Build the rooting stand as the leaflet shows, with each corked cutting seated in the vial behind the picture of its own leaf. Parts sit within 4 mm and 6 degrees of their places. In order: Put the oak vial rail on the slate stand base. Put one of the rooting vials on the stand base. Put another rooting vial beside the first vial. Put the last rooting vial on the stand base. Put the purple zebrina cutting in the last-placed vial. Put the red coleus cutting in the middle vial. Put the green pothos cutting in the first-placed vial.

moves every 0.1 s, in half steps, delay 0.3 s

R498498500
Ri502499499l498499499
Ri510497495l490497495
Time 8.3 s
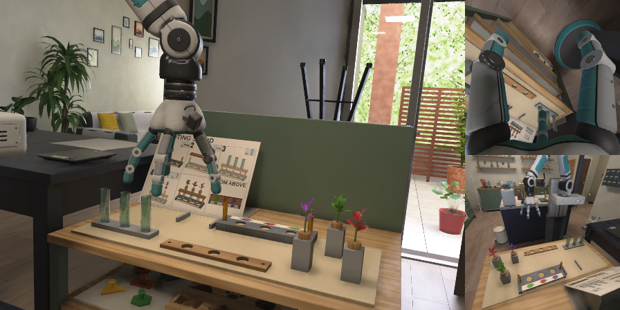C509 R476543431500600500415500552158t500410647i585472647m553573647r447573647l415472647e402411432

Ri519494490l481494490
Ri518494489l482494489
Ri517495487l483495487
Ri509497492l491497492
Ri509497492l491497492
hold
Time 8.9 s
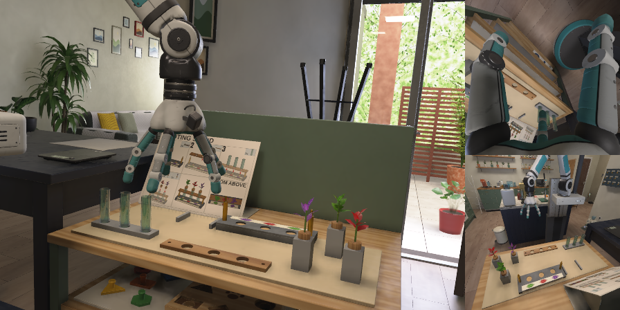C509 R476543431500600500415500552158t500410647i604466637m553573647r447573647l396466637e402411432

Rt500501500i505498495m499499500r501499500l495498495
Rt500504500i494502505m497495501r503495501l506502505
Rt500527507i488504510m489485505r511485505l512504510
Rt500529507i491503507m489485505r511485505l509503507
Rt500529505m489485504r511485504
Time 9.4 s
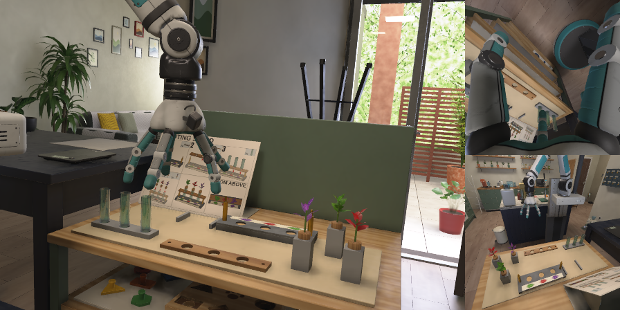C509 R476543431500600500415500552158t500411647i613463629m552572647r448572647l387463629e402411432

Rt500533499m489485502r511485502
Rt500536493i504499497m489485501r511485501l496499497
Rt500535489m489485500r511485500
Rt500533484m489485499r511485499
Rt500528482m489485498r511485498
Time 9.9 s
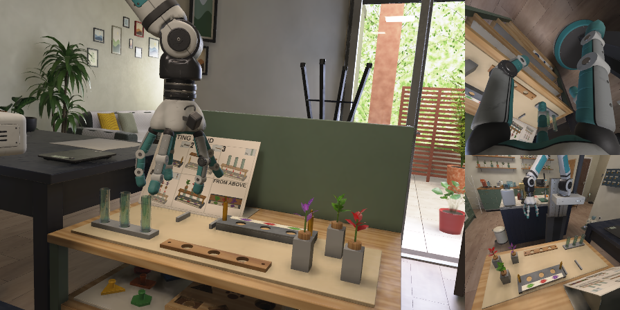C509 R476543431500600500415500552094t500457653i598468641m536550652r464550652l402468641e402411432

Rt500523483m489485496r511485496
Rt500519485m490486495r510486495
Rt500516487m490486494r510486494
Rt500514486m490487493r510487493
Rt500513485m491487492r509487492
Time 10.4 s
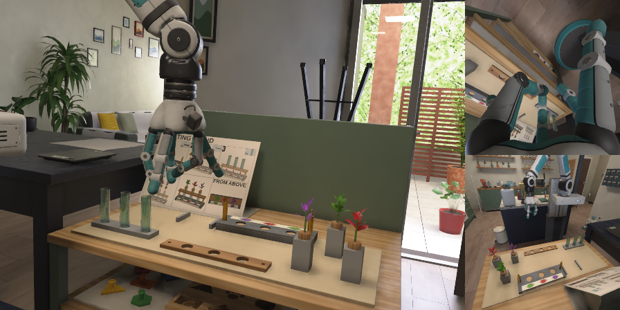C509 R476543431500600500415500552032t500506628i599468641m519527650r481527650l401468641e402411432

Rt500510488m491488492r509488492
Rt500506492m491488491r509488491
Rt500502493m491489490r509489490
Rt500500494m491490489r509490489
R498498500m490491489r510492489
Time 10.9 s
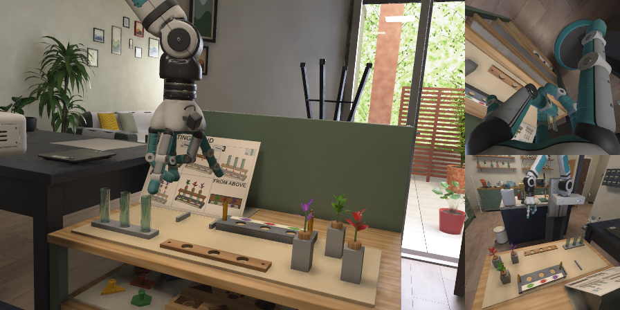C509 R476543431500600500415500552015t500527607i599468641m506507639r494507639l401468641e402411432

Rm489493489r511493489
Rm488494488r512494488 B500499500
Rm488494488r512494488 B503492500
Rm487495488r512495488 B509480500
Rm487496488r513496488 B515467500
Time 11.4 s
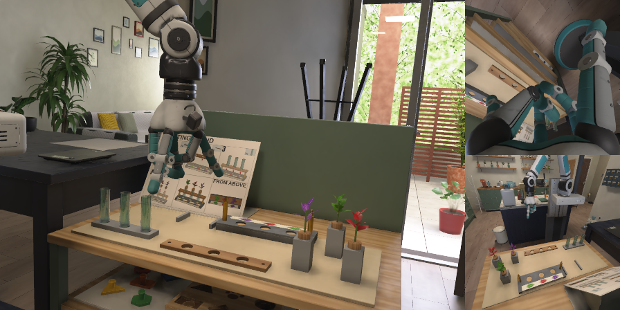C509 R476543431500600500415500552012t500528600i599468641m505496631r495495631l401468641e402411432

Rm487496488r513496488 B520457500
Rm487496488r513496488 B523449500
Rm487497488r513497488 B524445501
Rm486497488r514497488 B524445501
Rm486497488r514497488 B523448500
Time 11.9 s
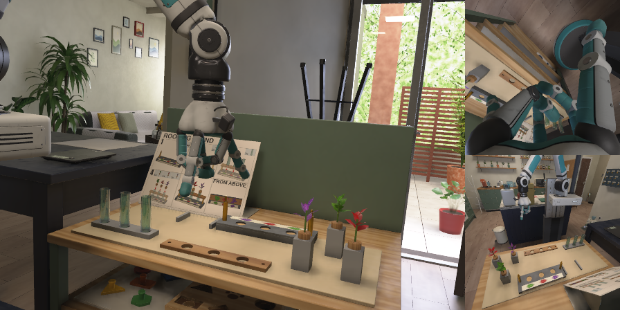C509 R493543429500600500415500552016t500528600i599468641m505492626r495491626l401468641e416411430

R496498500m486497488 B521455500
Rr513497488 B516464500
B511475500
Rm487497488r513497488 B505488500
hold
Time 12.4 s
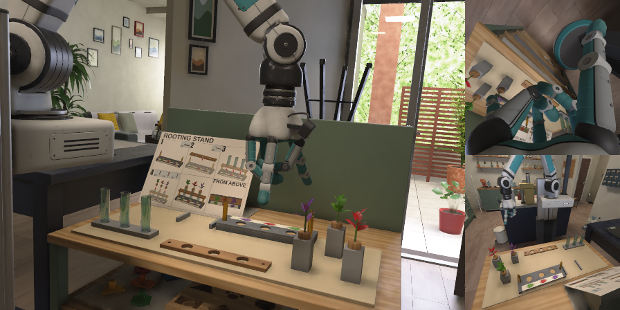C509 R523543425500600500414500552017t500528600i599468641m505491624r495490623l401468641e446411427

Rm487498488r513498488
Rm487498488r513498488
Rm487498488r513498488
Rm487498488r513498488
Rm487498488r513498488
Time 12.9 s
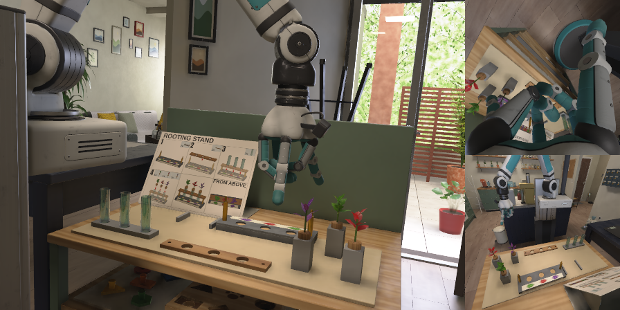C509 R527543425500600500414500552018t500528600i599468641m505489621r495489621l401468641e452410426

Rm487498488r513498488
Rm487498488
Rr513498488
Rm487498488
R492506514500508500500
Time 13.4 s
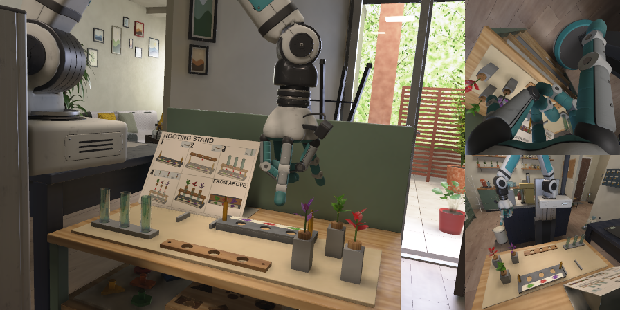C509 R528543425500600500414500552019t500528600i599468641m505489619r495488619l401468641e453411426

R484514532500518500500r513498488
R478524548500528500500m487498488
R473528558500534500500
R471530562500536500500
R471532562500536500500m488498488r512498488
R471532562500536500500
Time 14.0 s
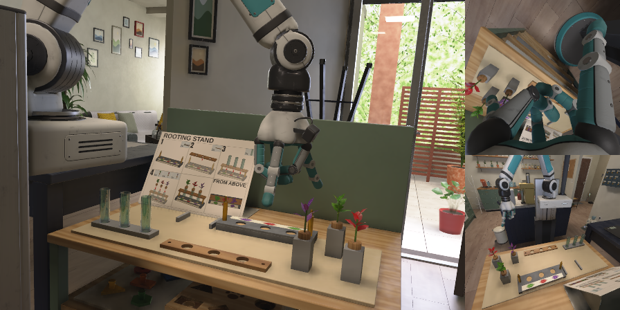C509 R525546431500600500421500562020t500528600i599468641m505488618r495488618l401468641e453411428

R471532562502536500500
R473532562502536500500m488498488r512499488
R473532562500536500500
R471534562500536500500
R471536562502536498500r512499488
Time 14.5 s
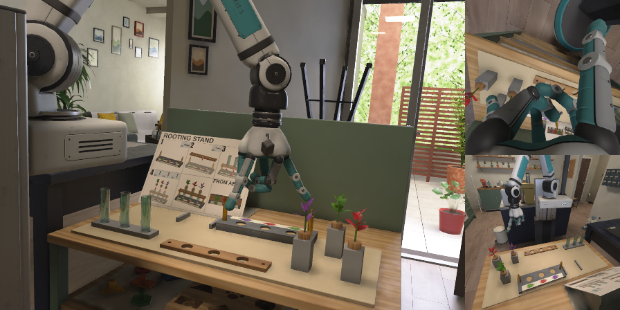C509 R517555448500600499447500585020t500528600i599468641m505488617r494487617l401468641e456412435

R471534562502536498500
R471534562502536500500m488499488
R471536560502536500500
R473538560500536500500
R471538562500536500500
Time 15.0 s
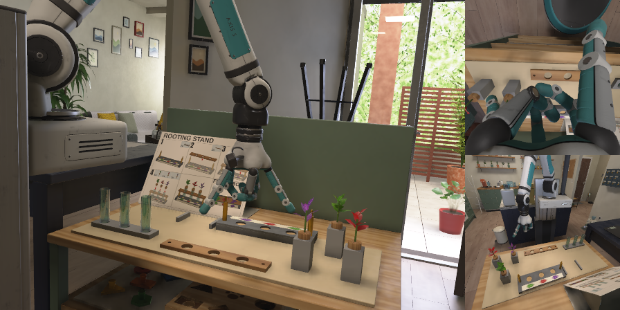C509 R510565465500600499478501598021t500528600i599468641m505488617r494487616l401468641e459416444

R471540562502536500500
R471542560502536500500
R473546560502536500500
R476548554502534500500
R478550546502530500500
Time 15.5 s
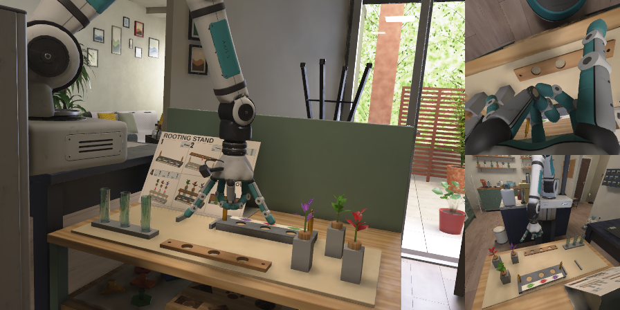C509 R503575482500600499512501599021t500528599i599468641m505488616r494487616l401468641e463422457

R486546530502518500500
R494538512
R498522500500502500500
R500510498
hold
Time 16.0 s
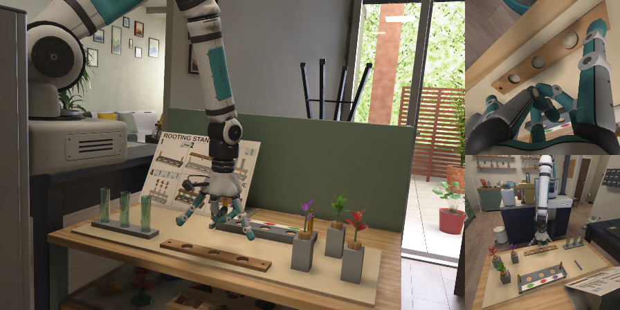C509 R497589496500600500538500592021t500528599i599468641m505488616r494487616l401468641e466432469

hold
hold
hold
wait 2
R500498496
hold
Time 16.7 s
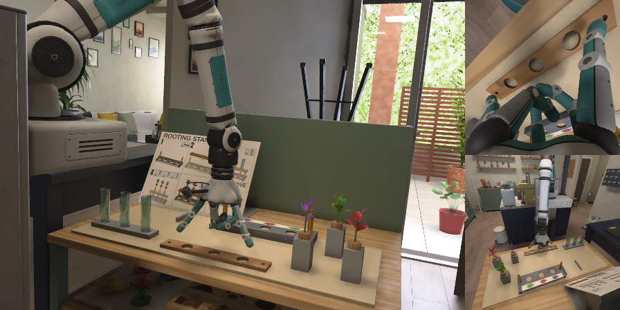C509 R497592496500600500539500592021t500528599i599468641m505488616r494487616l401468641e468435471

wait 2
R498518498i504498497m491499492r509499492l496498497
R498536498502500500500
R498538500i504499497l496499497
R500530500i502500499l498500499
R500524498
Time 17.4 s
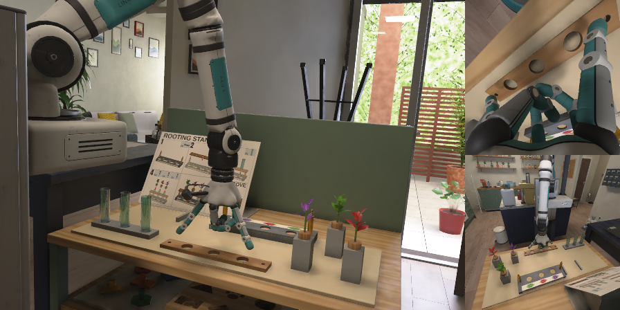C509 R497595496500600500539500592021t500528599i600467640m505488616r494487616l400467640e468436471

R500518496
Ri499500501l501500501
Ri498500501l502501501
R498498500i499500501l501500501
Ri502499498l496499497
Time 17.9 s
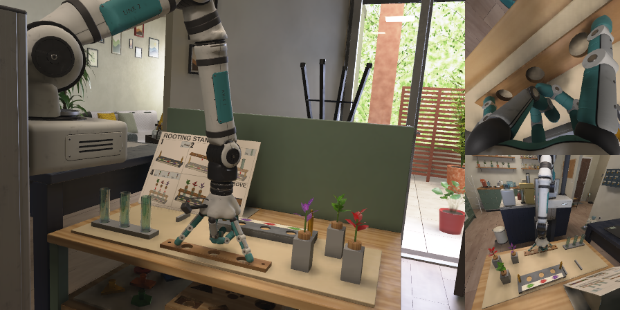C509 R497602496500600500539500592021t500528599i602467638m505488616r494487616l398467638e472443474

Ri504499497l496498497
R500500498l497499498
Rl506502504
Ri504499497l511504507
Ri499500501l511504507
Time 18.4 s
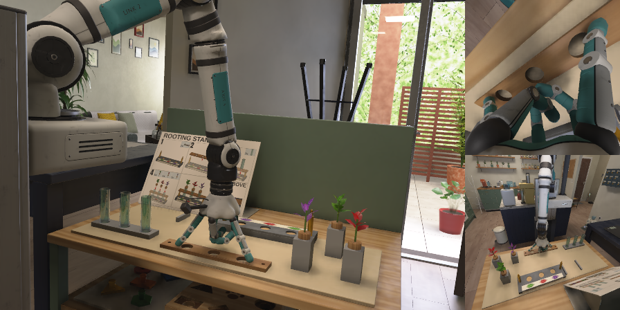C509 R497602496500600500539500592021t500528599i600467640m505488616r494487616l397466638e472443475

Ri499500501l496499497
Ri489504507l496499497
Ri489504507l501500500
Ri504499497l505501503
Ri504499497l512504507
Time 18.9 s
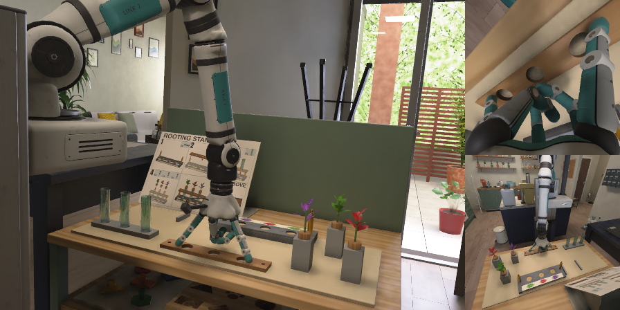C509 R497602496500600500539500592021t500528599i600467640m505488616r494487616l400468640e472443474

Rl512504507
Rl512504506
Rl512504506
Rl512505506
Rl512505506
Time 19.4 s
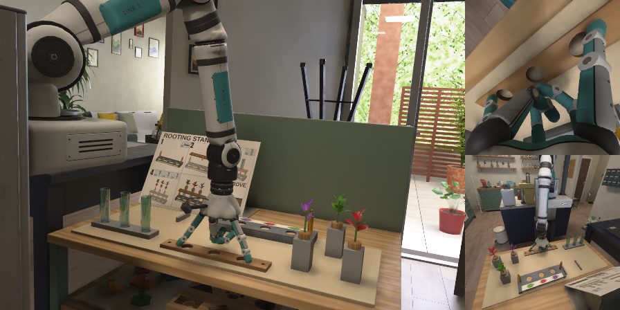C509 R497602496500600500539500592021t500528599i599468641m505488616r494487616l403468642e472443474

R498500500
Rl508504504
Ri501500500
Ri502499498
Ri503499498
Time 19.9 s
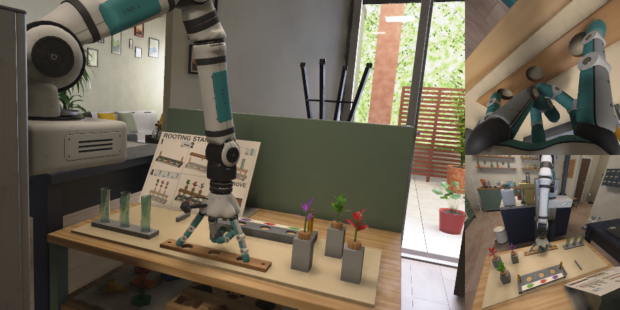C509 R497602496501600499539500592021t500528599i598468641m505488616r494487616l410471645e472442475

Ri503499498l499500498
Ri498501501
Ri489503507
R500500498i488504507l504502502
Ri488504507l508503503
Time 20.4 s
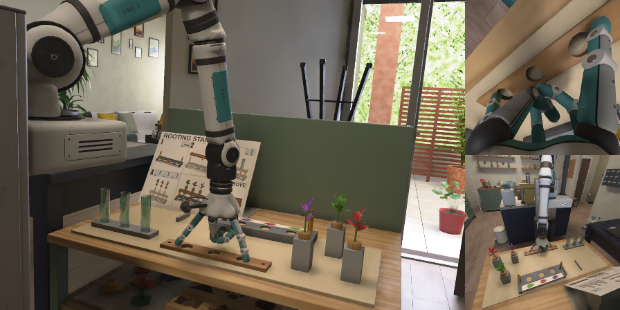C509 R497602496501600499539500592021t500528599i602467639m505488616r494487616l409470644e472442475

hold
Ri494502503l507502503
Ri502500499l504502502
Ri503499498l503502501
Ri504499498l501503501
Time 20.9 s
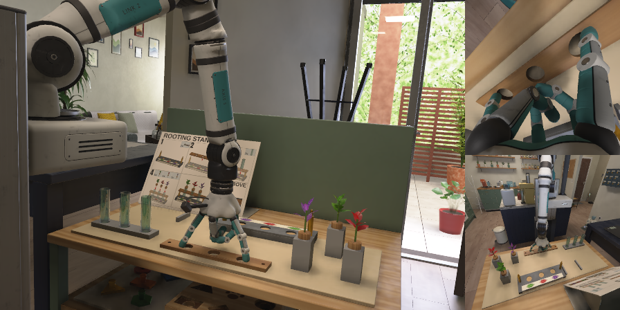C509 R497602496500600500539500592021t500528599i591470645m505488616r494487616l410471644e472442474

hold
hold
R498500498
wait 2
R498500500i505499497l507502502
Rl508502503
Ri503499498
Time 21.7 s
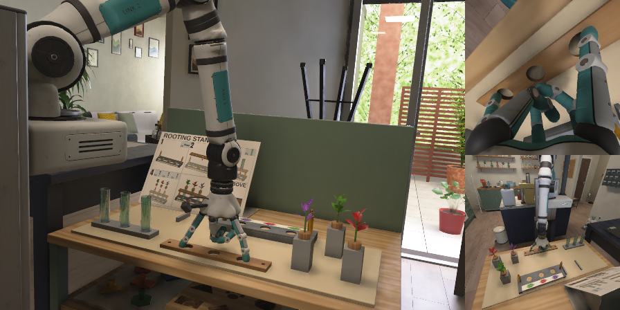C509 R497601496500600500539500592021t500528599i592470645m505488616r494487616l410472644e472442474

Rl506501502
R498500498
Rl505501502
Ri505499497l506502502
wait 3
R498498500
hold
R498500498i504499498
hold
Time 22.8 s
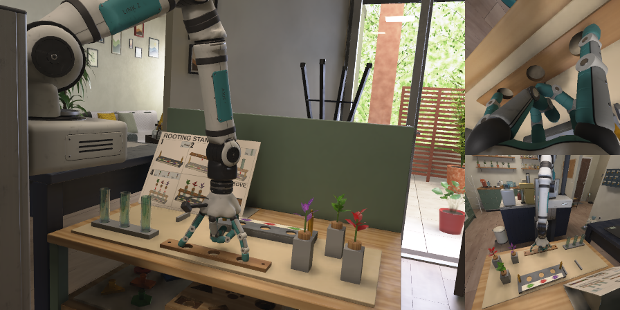C509 R497601496501600500539500592021t500528599i594469644m505488616r494487616l413472644e472442474

Ri503499498
Ri503499497l505501501
Ri501499499l512504503
Ri488504506l512504503
Ri488504506l512504503
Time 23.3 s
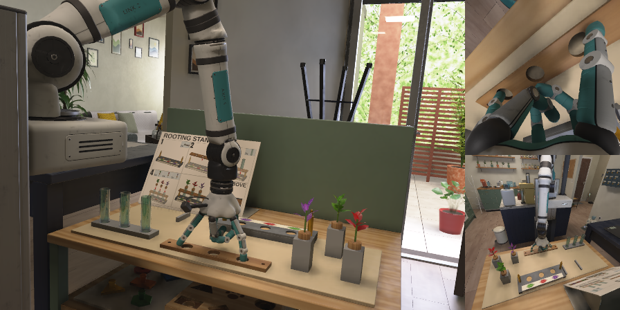C509 R497601496500600500539500592021t500528599i597469642m505488616r494487616l418473646e472442474

Ri488504506l512504502
Ri488504505l513504501
Ri488504505l513504501
Ri487504504l513503500
Ri487504504l513503500
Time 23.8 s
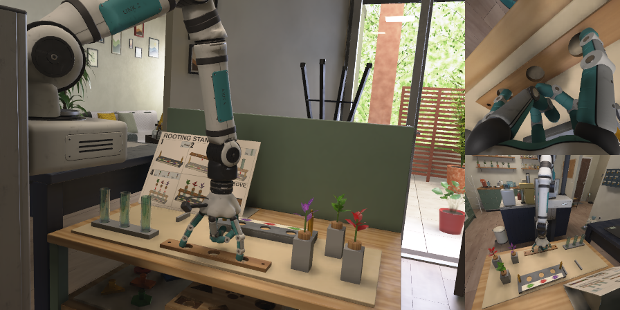C509 R497601496500600500539500592021t500528599i589471646m505488616r494487616l431478649e472442474

hold
Ri487503503
hold
Ri487502503
R500494500
R500478500
R502458502
